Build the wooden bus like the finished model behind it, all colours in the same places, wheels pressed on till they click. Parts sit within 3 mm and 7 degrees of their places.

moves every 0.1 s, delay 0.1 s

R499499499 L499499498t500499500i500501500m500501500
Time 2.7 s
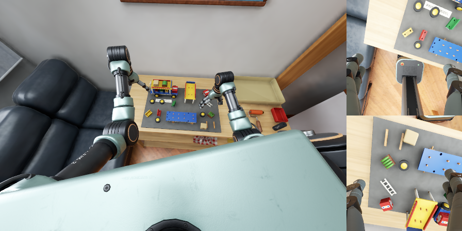C563 R565671357500600500402500479126t500425646i512574647m488574647e578623279 L445638356500600500598500521126t500575645i512426647m488426647e453606281

R499496499 L497499498t500491500i500509500m500509500
R499492499 L494500498500499502500t500488500i500512500m500512500
R500492499 L492500499500498502500t500489500i500511500m500511500
L492500499500498503500t500492500i500511500m500511500
L491500499501498503500t500493500i500511500m500511500
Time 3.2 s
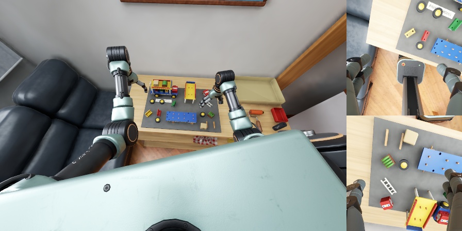C563 R565669357500600500402500479126t500425646i512574647m488574647e579622279 L443639356498600500597502522107t500563646i512439647m488439647e453606281

L491500498501498502500t500494500i500511500m500511500
L491500498500498502500t500494500i500511500m500511500
R499498498 L491500498500498503500t500494500i500511500m500511500
L491500498500498503500t500493500i500510500m500510500
L491501498500498502500t500492500i500504500m500504500
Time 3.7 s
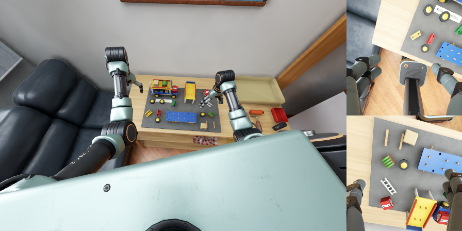C563 R565669357500600500402500479126t500425646i512574647m488574647e579622279 L439639356492600500596507526078t500552646i512457647m488457647e451607281

L491500498500498502500t500491500i500503500m500503500
L491500498501498503500t500495500i500501500m500501500
L486496497503497504500t500493499i500510499m500510499
L479491494506496506500t500499500i500501500m500501500
L468483490509495510500t500493499i500505499m500505499
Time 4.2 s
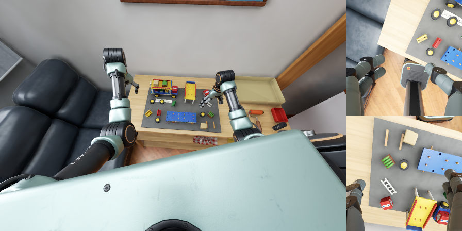C563 R565669357500600500402500479126t500425646i512574647m488574647e579622279 L433639356487599502595511530063t500543646i512463647m488463647e450607280

L458477486512495514500t500499500i500496500m500496500
L451473484514495518500i500497500m500497500
L448472483515496521500
L451470485514499522500
L458470487514502522500
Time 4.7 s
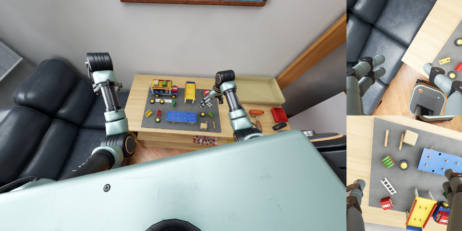C563 R565669357500600500402500479126t500425646i512574647m488574647e579622279 L410627350460589522586529542063t500541646i512460647m488460647e449615272

L475472492514506515500
L496477497515510505500
L515482502514512495500
L528488505513512487500
L524490505512511487500
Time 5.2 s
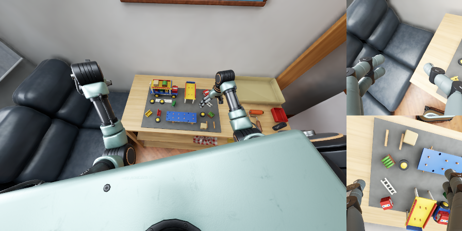C563 R565669357500600500402500479126t500425646i512574647m488574647e579622280 L406614349455575549588528538064t500541646i512460647m488460647e449621263

L510487502512509492500
L489482497514508501500
L472476493518507509500
L466474491519507513500
L467475491517507513500
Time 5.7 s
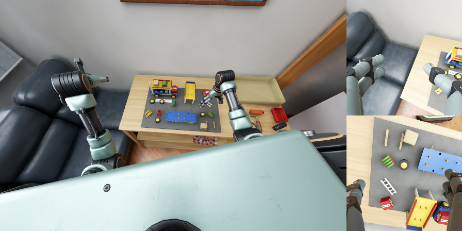C563 R565669357500600500402500479126t500425646i512574647m488574647e579622279 L404605350466560572594519529064t500541646i512460647m488460647e438626254

L476482493512506510500
L485488496508505507500
L494494498
R501500500
hold
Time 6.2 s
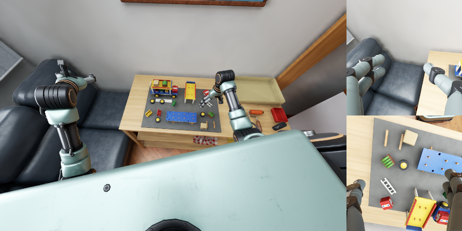C563 R565669357500600500402500479126t500425646i512574647m488574647e579622280 L395598348466543583593527525064t500541646i512460647m488460647e416626240

hold
hold
hold
hold
R500498498 L499498498
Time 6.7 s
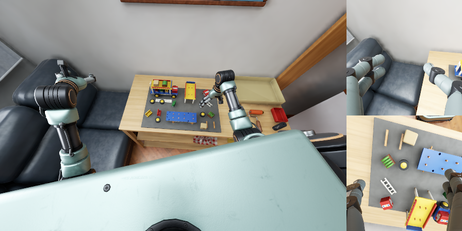C563 R565669357500600500402500479126t500425646i512574647m488574647e579622280 L395598348466543583593527525064t500541646i512460647m488460647e415626240

hold
L500498498
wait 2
L500500498
R500503498e499504500 L500503498e501504500
R500509498e499510500 L500509499e501511500
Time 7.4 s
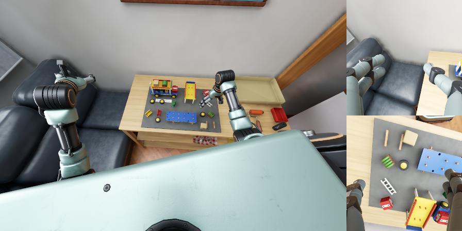C563 R565669357500600500402500479126t500425646i512574647m488574647e579623279 L395598348466544583593527525064t500541646i512460647m488460647e415626239

R500516499e499517501 L500516499e501518501
R500521500e499521501 L500522499e502522499
R500527499e498523500 L500527499e503524497
R500525499e498523500 L500525499e502523498
R500522499e499522501 L500521498e501522500
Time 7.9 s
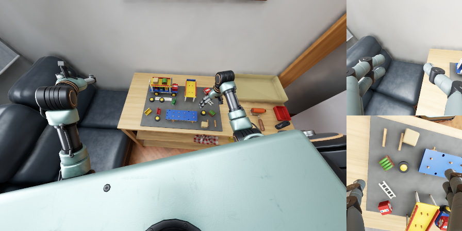C563 R565670357500600500402500479126t500425646i512574647m488574647e579623279 L395600348465544583593527525064t500541646i512460647m488460647e415626239

R500519499e499522501 L500519498e500522501
R500520499e500522501 L500520499e501522501
R500521499e499522501 L500521499e501522501
R501521499e499522501 L500521499e501522501
R500520499e500522501 L500521499e501522501
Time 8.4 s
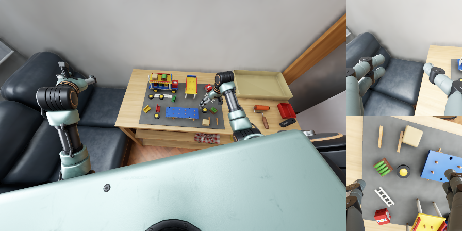C563 R565670357500600500402500479126t500425646i512574647m488574647e579623279 L395600348466543583593527525064t500541646i512460647m488460647e415626238

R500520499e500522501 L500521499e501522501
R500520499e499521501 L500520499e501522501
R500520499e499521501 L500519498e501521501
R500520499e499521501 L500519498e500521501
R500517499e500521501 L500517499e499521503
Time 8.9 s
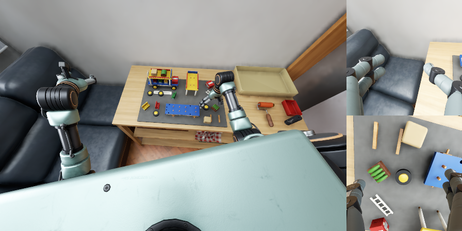C563 R565670357500600500402500479126t500425646i512574647m488574647e579623279 L395600348466543583593527525064t500541646i512460647m488460647e415626238

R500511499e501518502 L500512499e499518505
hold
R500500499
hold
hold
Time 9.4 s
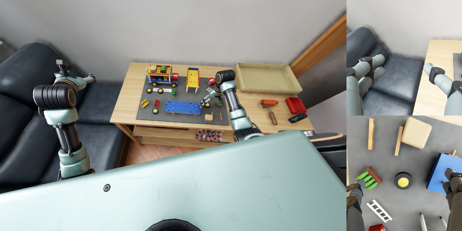C563 R565668357500600500402500479126t500425646i512574647m488574647e579622279 L395598348466543583593527525064t500541646i512460647m488460647e415625240

hold
R497499499500504500500t500504500i500496500m500496500
R492498500500510500500t500512500i500488500m500488500
R484497500500520500500
R477496499500529500500t500506501i500499500m500499500
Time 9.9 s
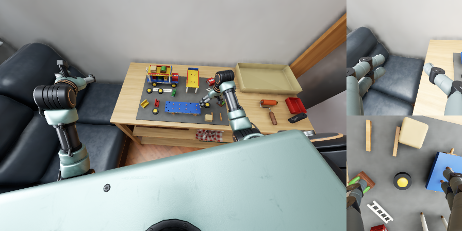C563 R564668357500600500401500485121t500430646i512568647m488568647e578623280 L395598348466544583593527525064t500541646i512460647m488460647e415625240

R470496499500537500500t500515502i500489502m500489502
R465496499500542500500t500500499i500497500m500497500
R464496499500544500500t500499498i500498499m500498499
R464496499500544500500t500501500i500499500m500499500
R464497499500545500500t500521501i500485501m500485501
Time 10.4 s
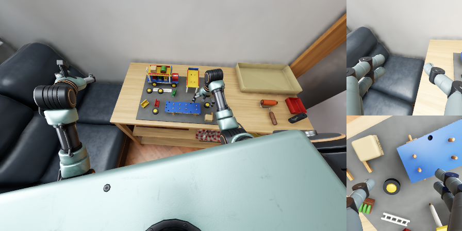C563 R547667357500600500416500554103t500439646i512560647m488560647e561625281 L395598348466544583593527525064t500541646i512460647m488460647e415625240

R464498500500544500500t500504501i500497500m500497500
R464499500500544500500t500493499i500505499m500505499
R464500499500544500500t500487498
R466503499501541500500i500506499m500506499
R472506499501534500500
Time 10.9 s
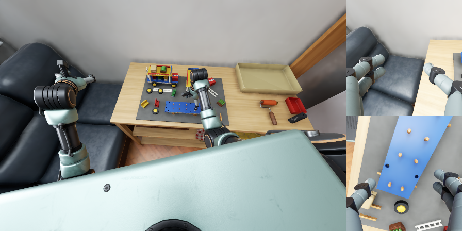C563 R530666357500600500471500596100t500441646i512558647m488558647e547624281 L395598348466544583593527525064t500541646i512460647m488460647e415625240

R481510499500523500500
R492511499500512500500
R497508499500505500500
hold
hold
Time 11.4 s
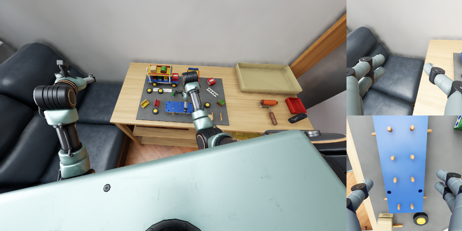C563 R521671357500600500507500600104t500439645i512560647m488560647e540623280 L395598348466544583593527525064t500541646i512460647m488460647e415625239

hold
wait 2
R502500500
hold
R502499500
hold
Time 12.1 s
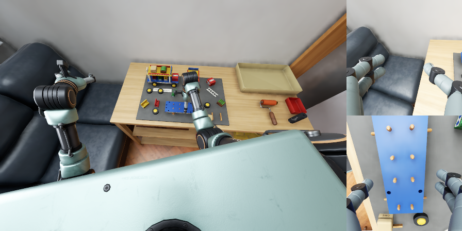C563 R522671357500600500507500600104t500439645i512561647m488561647e540623281 L395598348466544583593527525064t500541646i512460647m488460647e415625239

hold
R500504499
R500510499
R499517498
R499519498
R500517498
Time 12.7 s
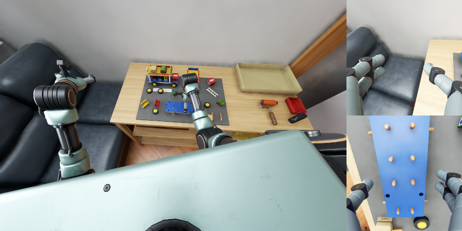C563 R521675357500600500507500600104t500439645i512561647m488561647e541623280 L395598348466544583593527525064t500541646i512460647m488460647e415625239

R500512499t500506500i500497500m500497500
R500508499i500496500m500496500
R500505499i500496500m500496500
Ri500496500m500496500
R501500499i500496500m500496500
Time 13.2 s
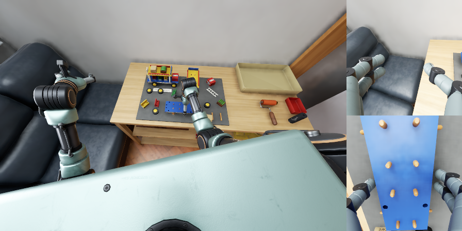C563 R521682357500600500507500600095t500444645i512557647m488557647e541623280 L395598348466544583593527525064t500541646i512460647m488460647e415625239

Rt500501500i500496500m500496500
Rt500502500i500496500m500496500
Rt500503500i500496500m500496500
Rt500503500i500496500m500496500
Rt500503500i500496500m500496500
Rt500501500i500495500m500495500
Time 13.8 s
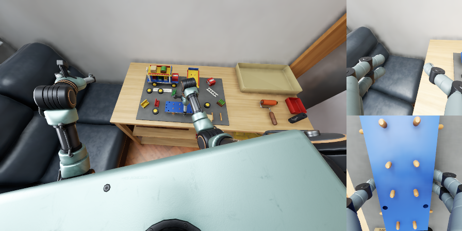C563 R521682357500600500507500600086t500447645i512550647m488550647e541623280 L395598348466544583593527525064t500541646i512460647m488460647e415625239

R500498499t500508500i500494500m500494500
R499493499500501501500t500526498i500481499m500481499
R496487500500503502500t500541492i500470496m500470496
R489478502499508504500t500543491i500467495m500467495
R481471503497513507500t500545489i500464494m500464494
R472465505494517510500
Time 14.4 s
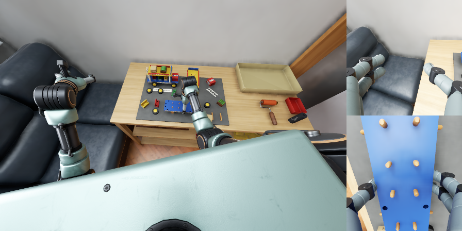C563 R519677357497600499512501599081t500450645i512549647m488549647e540623280 L395598348466544583593527525064t500541646i512460647m488460647e415625239

R467463506492520511500
R464464506490522511500
R463464505489522511500
R462463506487522510500
R463465506486521509500
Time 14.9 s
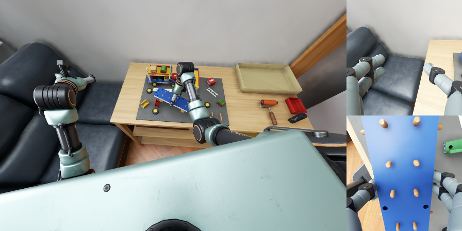C563 R501660360477597489544520588081t500450645i512549647m488549646e536616290 L395598348466544583593527525064t500541646i512460647m488460647e415625239

R462465507485521509500
R461466506484521508500
R461466506483520506500
R461466506482519505500
R466469506483516504500
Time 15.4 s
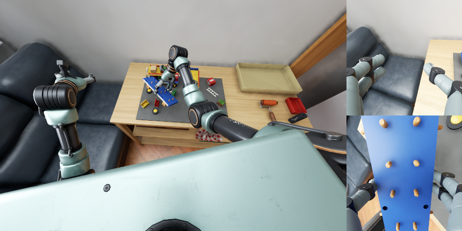C563 R481643363458588476567548557081t500450645i512549647m488549646e530604303 L395598347466544583593527525064t500541646i512460647m488460647e415625239

R471474505485513503500
R479480503489509502500
R487487501493506501500
R495493499
hold
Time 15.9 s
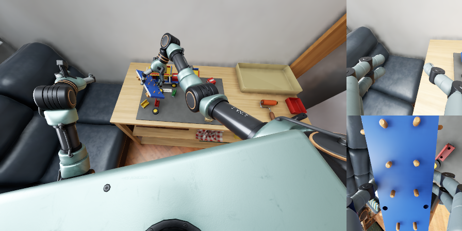C563 R467631366449579465574561530081t500450645i512549647m488549646e527590312 L395598347466544583593527525064t500541646i512460647m488460647e415625239

hold
hold
hold
B501500494
B502499482
B503499468
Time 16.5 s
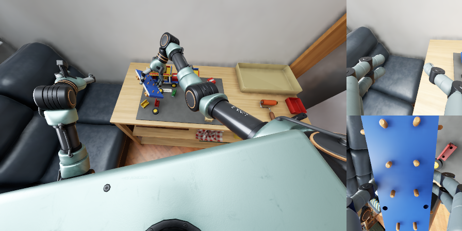C563 R467631366449579465574561529081t500450645i512549647m488549646e527589312 L395598347466544583593526525064t500541646i512460647m488460647e415625239

L502499500500500501500 B504498456
B505498445
B506497435
B507497427
B507496423
